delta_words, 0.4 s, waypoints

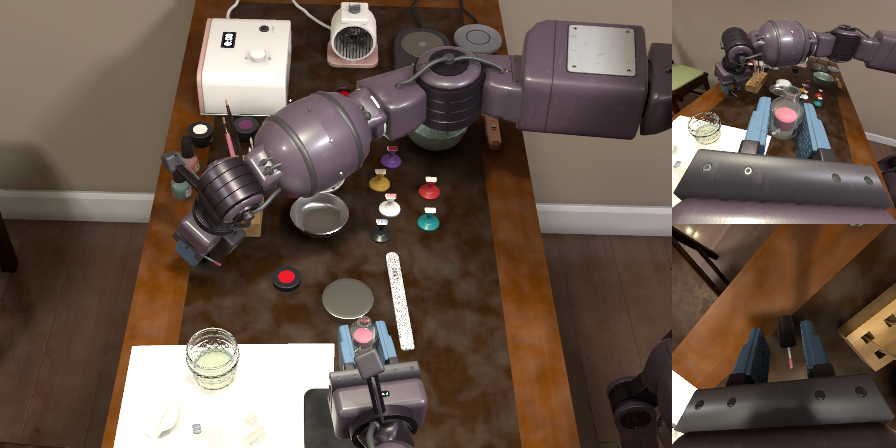R -180 1009 889, -35 90 25, 57 -1 82, 36. L 47 831 591, -18 0 98, 98 2 18, 30. Camera 1047, 2 73 68, 100 -2 0

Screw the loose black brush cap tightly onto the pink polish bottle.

R down 18 cw 1 close 36 L right 1 tipaway 0 close 30
